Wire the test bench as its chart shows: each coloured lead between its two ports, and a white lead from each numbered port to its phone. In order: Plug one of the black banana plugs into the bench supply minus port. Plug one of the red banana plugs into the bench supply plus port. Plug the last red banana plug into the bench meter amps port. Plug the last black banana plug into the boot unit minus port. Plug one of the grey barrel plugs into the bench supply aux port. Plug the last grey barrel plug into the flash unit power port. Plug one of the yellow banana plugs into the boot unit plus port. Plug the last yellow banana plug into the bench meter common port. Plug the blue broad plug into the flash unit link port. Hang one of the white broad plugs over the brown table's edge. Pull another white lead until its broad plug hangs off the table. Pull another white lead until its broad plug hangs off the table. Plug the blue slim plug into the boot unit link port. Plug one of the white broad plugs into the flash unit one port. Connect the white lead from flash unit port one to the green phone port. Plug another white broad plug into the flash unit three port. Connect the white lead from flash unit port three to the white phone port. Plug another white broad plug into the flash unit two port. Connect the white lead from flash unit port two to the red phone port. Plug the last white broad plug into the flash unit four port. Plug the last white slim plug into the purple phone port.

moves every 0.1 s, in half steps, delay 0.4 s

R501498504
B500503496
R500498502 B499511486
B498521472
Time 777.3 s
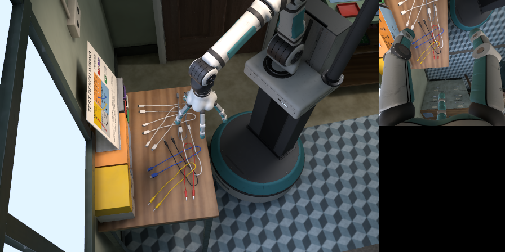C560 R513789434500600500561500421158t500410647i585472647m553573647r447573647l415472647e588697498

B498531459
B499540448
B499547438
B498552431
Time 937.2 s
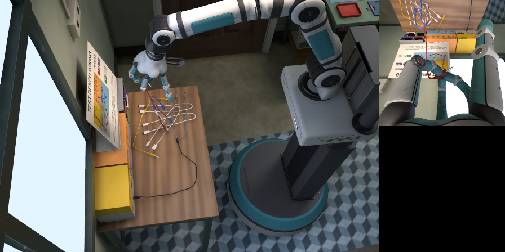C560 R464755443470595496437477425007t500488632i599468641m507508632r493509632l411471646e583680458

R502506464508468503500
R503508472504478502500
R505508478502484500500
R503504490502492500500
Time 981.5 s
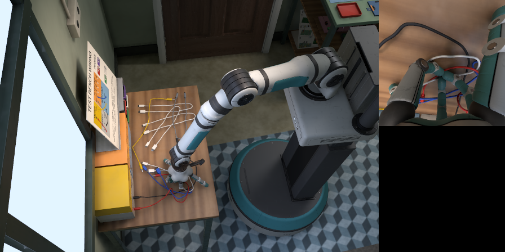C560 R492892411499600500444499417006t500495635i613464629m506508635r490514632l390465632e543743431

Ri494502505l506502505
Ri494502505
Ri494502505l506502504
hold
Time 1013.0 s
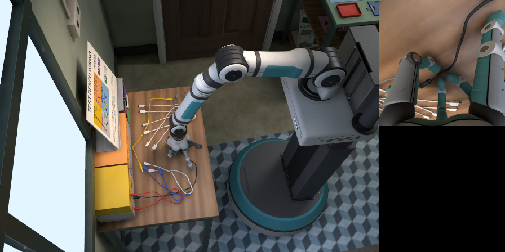C560 R490892448500600500402500481022t500481632i610465632m511515632r489515632l387463629e539740454

Rt500505500i499500501m497496500r503496500
hold
Rt500505500m497496500r503496500
Rt500505500m497496500r503496500
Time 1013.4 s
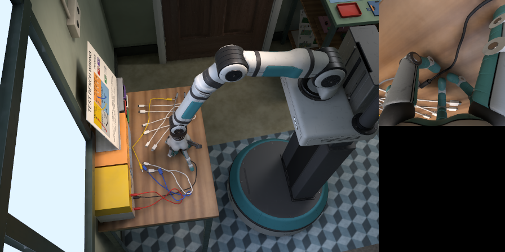C560 R490892448500600500402500481022t500481632i614463628m511515632r489515632l387463629e539740454

Rt500505500m497496500r503496500
Rt500505500m497496500r503496500
Rt500505500m497496500r503496500
Rt500505500m496495501r504495500
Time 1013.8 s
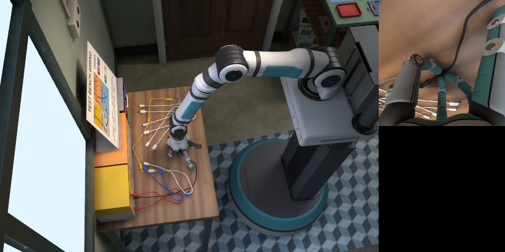C560 R490892448500600500402500481009t500488632i613463629m507510633r493510633l387463629e539740453

Rt500506499m495495501r505494501
Rt500501499m495494500r503497499
Rt500508494i499501501m494494495r505495494l502501502
Rt500513488i496501504m491490490r509491489l506502505
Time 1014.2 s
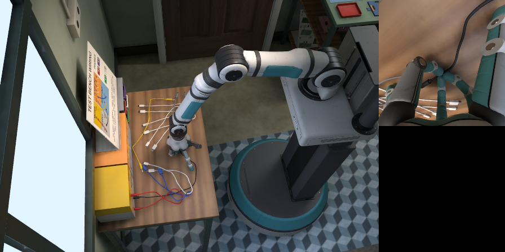C560 R490892448499600500402499481003t500492634i613463629m506507634r493508634l387463629e539739453

Rt500518485i494502505m489488487r511488486
Ri494502505l506502505
Ri494502505m490488488l506502505
Ri494502505l506502505
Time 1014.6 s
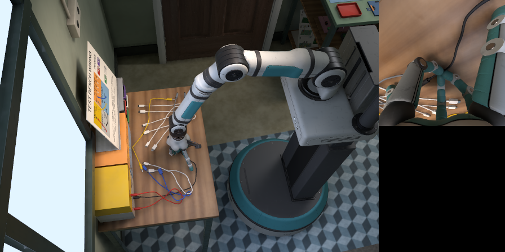C560 R490892448499600500402499481000t500492635i612464630m505505635r494506635l388464630e539739453

Ri494502505l506502504
Ri494502505l506502504
Rl506502504
Rt500515486l506502504
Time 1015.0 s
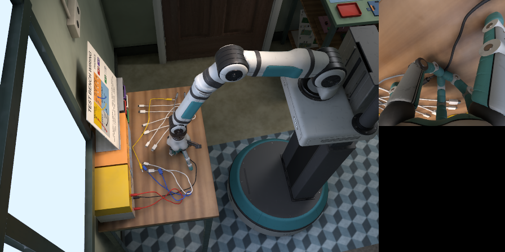C560 R490892448499600500402499481000t500493634i606465635m505505635r494506634l395466636e539739453

hold
Rl507502504
hold
R504496502
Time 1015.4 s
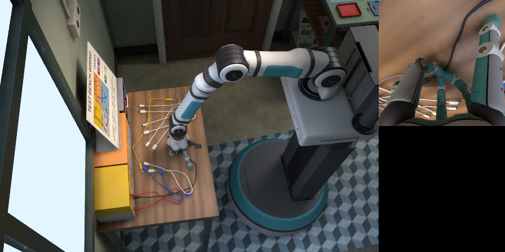C560 R490892448500600500402500481000t500493634i605466636m505505635r494506634l397467637e539739453

R504482502
R512464499500512500500l507502504
R529450496500534500500l506502503
R550450490500558500500l505502503
R568464486500580500500l504501502
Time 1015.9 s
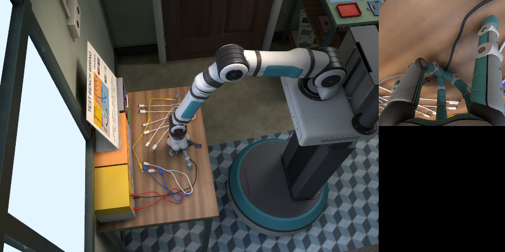C560 R490890449500600500402500481000t500494634i601467639m505505635r494506634l402468640e539738454

R581476482500592500500l503501502
R585484478500594500500l503501502
R588488473500590500500
R591496465498586500500
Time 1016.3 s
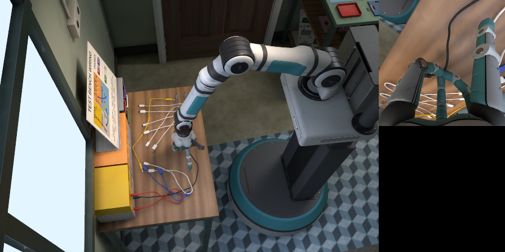C560 R498882447500600501401500513000t500494634i600467640m505505635r494506634l407470643e542729453

R592502457498584500500
R593508447498578502500
R594514437495570505500
R586520424492556517500
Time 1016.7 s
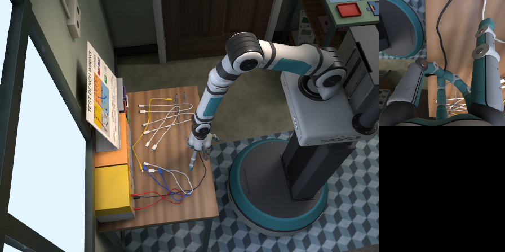C560 R517879441500600501432499573000t500494634i600467640m505505635r494506634l410471645e546719448

R576522411486540529500
R558526410489520537500
R541532431499502542500
R526542457504496547500
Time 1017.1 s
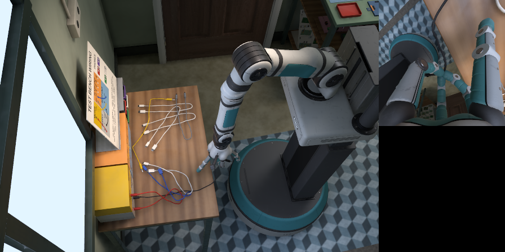C560 R537881429496600499481500598000t500494634i600468640m505504635r494506634l411471645e551717437

R515554474502496551500
R510562487500496550500
R506564497496496548500
R504552502495496538500
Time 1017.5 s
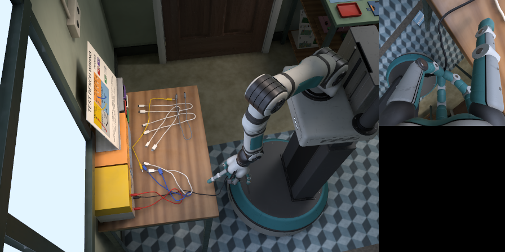C560 R548889411463593497493500600000t500494634i600468640m505504635r495506634l411471645e563730406

R502534502495496526500
R500516500496498516500
R502506502
hold
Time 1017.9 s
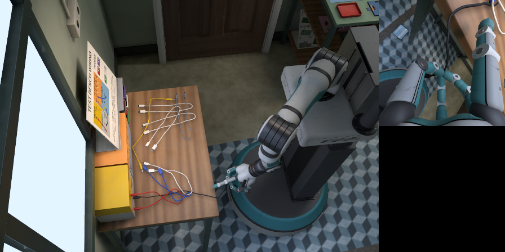C560 R548901409437577495491499600000t500494634i600468640m505504635r494506634l411471645e571751393

hold
hold
hold
hold
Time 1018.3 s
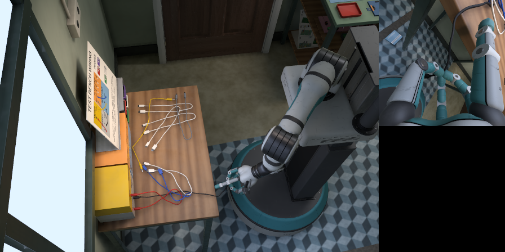C560 R548904409430571493490500599000t500494634i600468640m505504635r494506634l411471645e575762389

R500500500
hold
hold
hold
hold
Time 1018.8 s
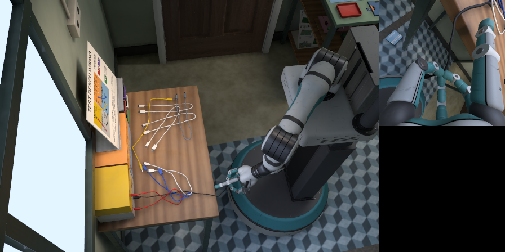C560 R548904409430571492489500599000t500494634i600468640m505504635r494506634l411471645e575762389

Rt500511488i501500499m492491489r508491489l497499499
Rt500500494i504499497m499501496r501500495l488496493
Rt500488498i511496491m505509497r495509498l481494488
Rt500485500i512496490m508513501r494510499l485495490
Rt500485501m508514500r493511501l488496491
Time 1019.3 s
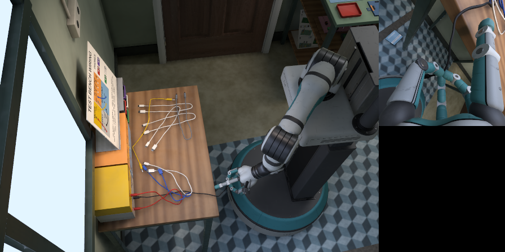C560 R548904409430571492489500599000t500494634i600468640m505504635r494506634l411471645e575762389

Rt500493501i507498494m505508500r496506501l492497493
Ri506498494m502503499
Rt500501500i504499496l497499497
Ri503499497
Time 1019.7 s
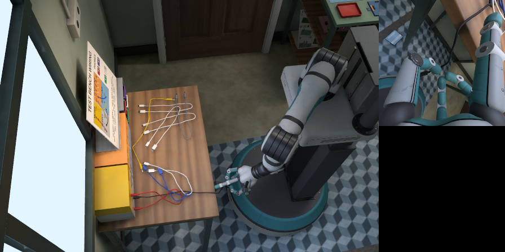C560 R548904409430571492489500599018t500482632i607465634m510513633r490513632l394466635e575762389

Rm499500500
Ri502499498
Ri504499496
hold
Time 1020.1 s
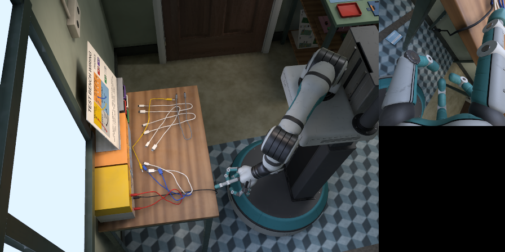C560 R548904409430571492489500599029t500477633i610464632m513518632r487517633l388464630e575762389

hold
hold
hold
hold
